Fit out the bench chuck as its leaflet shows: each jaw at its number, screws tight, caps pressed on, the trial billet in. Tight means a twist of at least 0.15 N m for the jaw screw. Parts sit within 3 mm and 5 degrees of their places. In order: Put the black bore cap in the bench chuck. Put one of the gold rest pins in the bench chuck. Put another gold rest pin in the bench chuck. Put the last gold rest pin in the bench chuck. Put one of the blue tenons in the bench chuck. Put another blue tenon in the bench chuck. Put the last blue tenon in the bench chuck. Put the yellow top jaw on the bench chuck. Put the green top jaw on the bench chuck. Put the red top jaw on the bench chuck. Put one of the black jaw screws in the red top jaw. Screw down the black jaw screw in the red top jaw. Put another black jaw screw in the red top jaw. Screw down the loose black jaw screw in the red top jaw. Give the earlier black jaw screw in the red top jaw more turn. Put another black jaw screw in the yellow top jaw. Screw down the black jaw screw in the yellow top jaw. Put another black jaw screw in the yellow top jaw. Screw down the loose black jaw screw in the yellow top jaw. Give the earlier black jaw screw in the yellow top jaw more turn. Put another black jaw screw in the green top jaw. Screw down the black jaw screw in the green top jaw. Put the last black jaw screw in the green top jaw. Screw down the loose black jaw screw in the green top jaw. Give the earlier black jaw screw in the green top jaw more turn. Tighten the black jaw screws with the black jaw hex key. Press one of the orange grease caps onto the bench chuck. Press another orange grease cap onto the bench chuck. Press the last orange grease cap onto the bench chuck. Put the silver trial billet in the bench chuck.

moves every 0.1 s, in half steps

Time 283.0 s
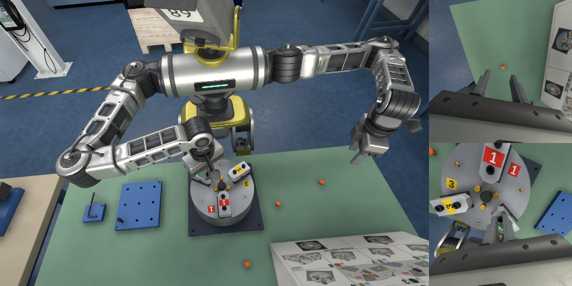C554 R486654331500600501415500448011e416607315 L599645339500600500472500404042e623602406

R501498498498614499500
R501498498498612499500
R501498498498612499500
R501498498500614500500
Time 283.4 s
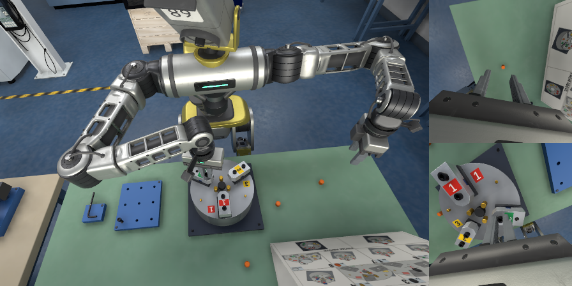C554 R486654331500600500404500528011e416608315 L599645339500600500472500404042e623602406

R501498498500614500500
R501498498500588500500e498494499
R500498500500544500500
hold
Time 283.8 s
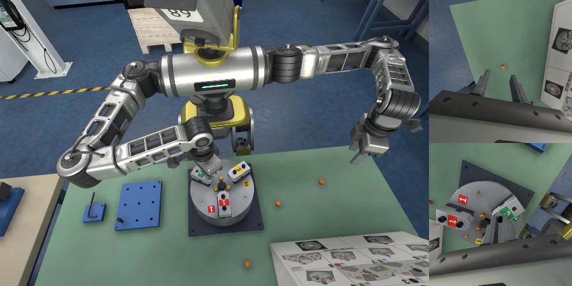C554 R486654331500600500438500578011e416607315 L599645339500600500472500404042e623602406

hold
R500498500500500500510
R501498498500500500508
hold
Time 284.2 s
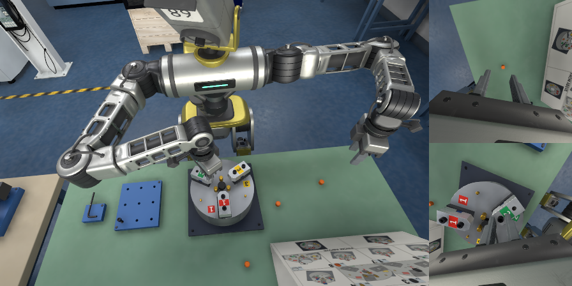C554 R486653331500600500438500579019e416607315 L599645339500600500472500404042e623602406

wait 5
R499502502
hold
hold
hold
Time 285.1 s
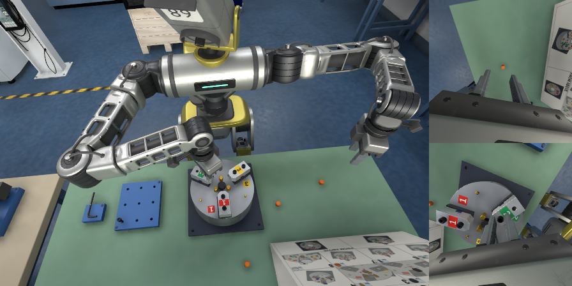C554 R486654331500600500438500579019e416607315 L599645339500600500472500404042e623602406

R500488500
R494476498500496500500
R470478488498476499500
R438492478500452500505
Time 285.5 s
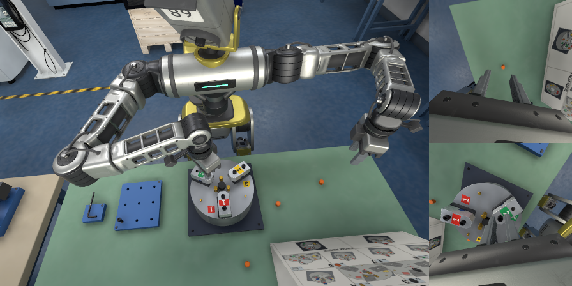C554 R483650330500600500433500574019e413605315 L599645339500600500472500404042e623602406

R415504470500434500500
R404510466500426500500
R400514465499422502500
R400516465499422502500
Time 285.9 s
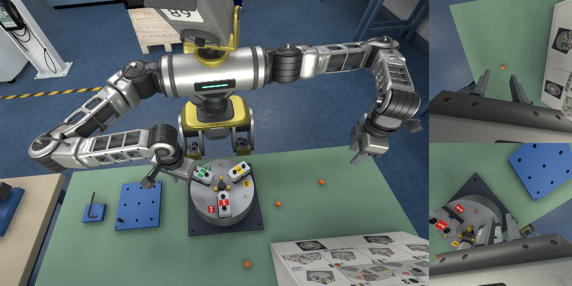C554 R463652323500600500405500531024e392606327 L598645339500600500472500404042e623602406

R400518465500420500500
R398518464500420500500
R401522463499420502500
R401524463499422502500
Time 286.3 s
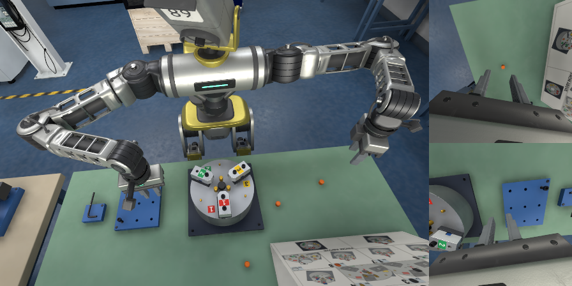C554 R442656315500600500404500473024e376606345 L598645339500600500472500404042e623602406

R400526465500422500500
R400528465500422500500
R408532468499426502500
R419534471499434502500
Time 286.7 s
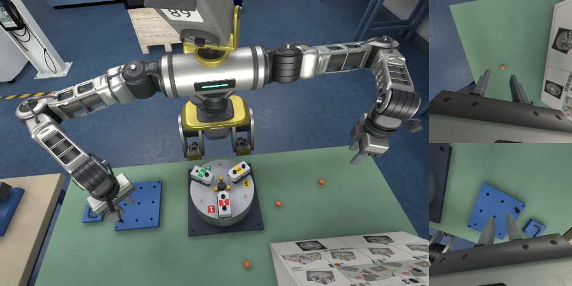C554 R421662308500600500433500426024e369605358 L598645339500600500472500404042e623602406

R438536478500450500500
R456538486500466500500
R477534493500482500500
R493526496
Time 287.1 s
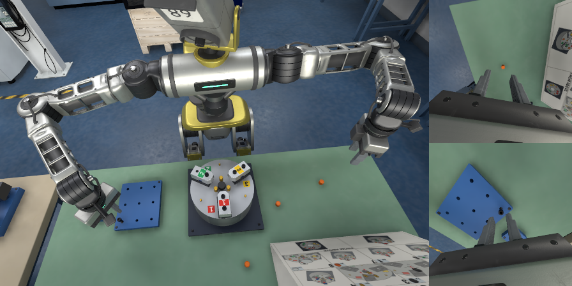C554 R411670304500600501455501411024e368606362 L598645339500600500472500404042e623602406

R501514498
R502506501
hold
hold
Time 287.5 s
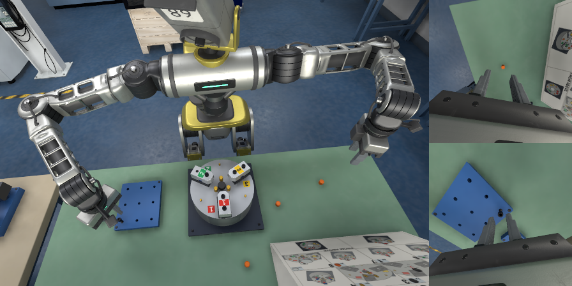C554 R411672304500600500455501411024e368606361 L599645339500600500472500404042e623602406

hold
R503510499
R504520499498498499500
R503524499
R500520500
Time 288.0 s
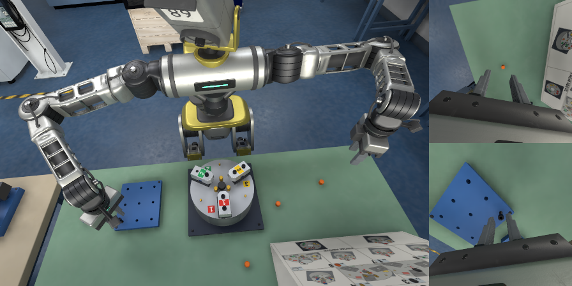C554 R411675304500600500456500410024e368607361 L599645339500600500472500404042e623602406

R500514500
R500510500
hold
hold
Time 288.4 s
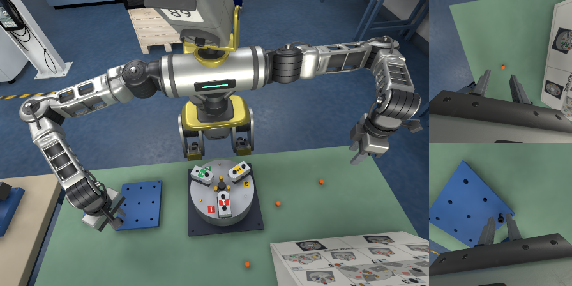C554 R411678304500600500456500410024e368607360 L599645339500600500472500404042e623602406

R500500500500500500475
hold
hold
hold
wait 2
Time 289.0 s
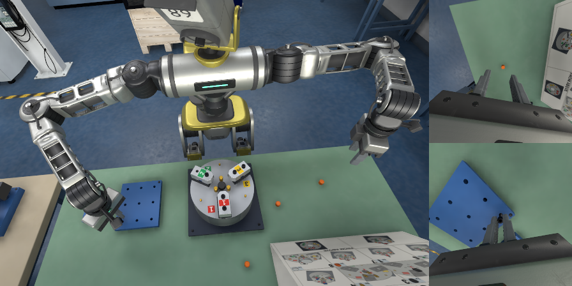C554 R411678304500600500456500410011e368608360 L599645339500600500472500404042e623602406

R500490500
R500480500
R500470500
R504464501500496500500
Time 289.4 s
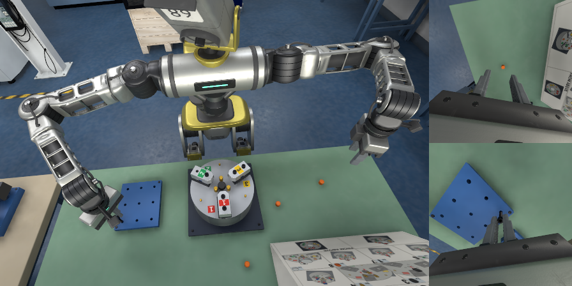C554 R411673304500600500456500410011e368607361 L599645339500600500472500404042e623602406

R520458509502470501500
R538456519502442501500
R551458523500426500500e502488486
R553462524500422500500
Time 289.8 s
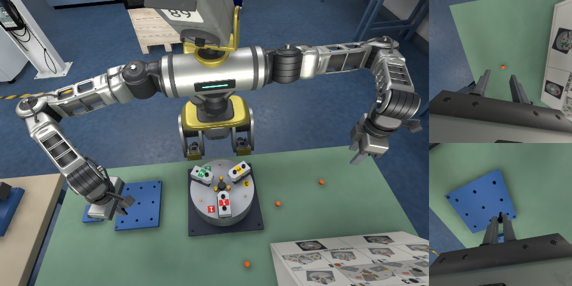C554 R420664308500600499498499400011e368605360 L599645339500600500472500404042e623603406

R551464523500422500500
R551468525502422501500
R551470523500422500500
R553472524500424500500
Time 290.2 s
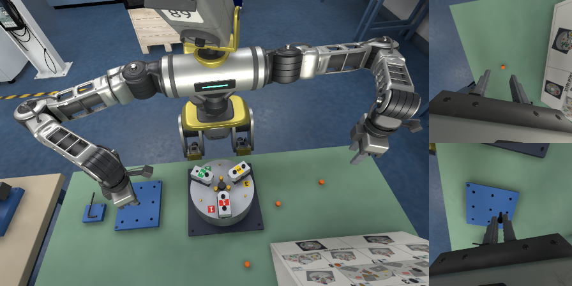C554 R431657313500600499554500416011e371604354 L599645339500600500472500404042e623603406

R553472526500424500500
R553474526502422501500
R551476523502422501500
R551478523503422499500
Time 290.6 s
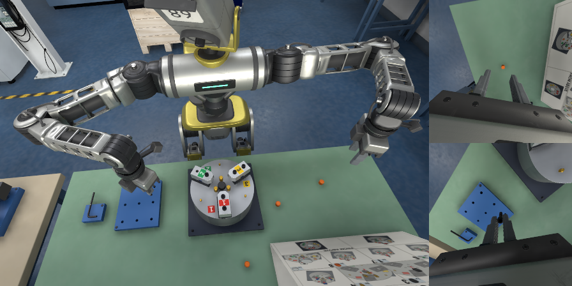C554 R442651319500600500591500459011e375604346 L599645339500600500472500404042e623603406

R551478523501422498500
R553480526500424500500e534490454
R553480524500424500500e536488453
R553482524500422500500e541492452
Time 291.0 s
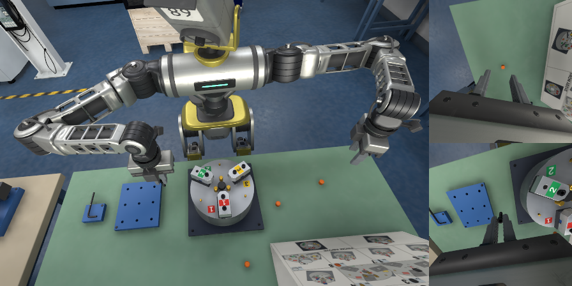C554 R453647324500600500599500516011e382603337 L599645339500600500472500404042e623602406

R551482523500422500500e540498454
R551482525500422500500e544494456
R551484525502422501500
R553486524502422501500
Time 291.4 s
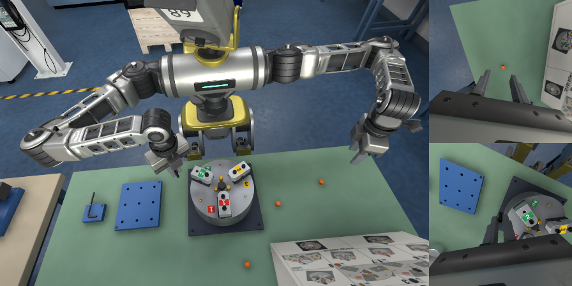C554 R464643329499600500573500568011e392602327 L599645339500600500472500404042e623602406

R553486524500424500500
R551488523500424500500
R549494523501426498500
R544502521501434498500
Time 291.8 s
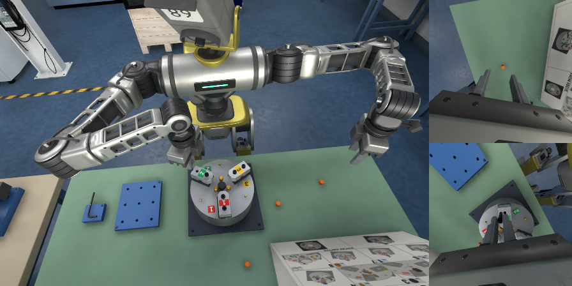C554 R475641334500600500526500596011e405601319 L599645339500600500472500404042e623602406

R527512513500458500500
R509520505
R500516500
hold
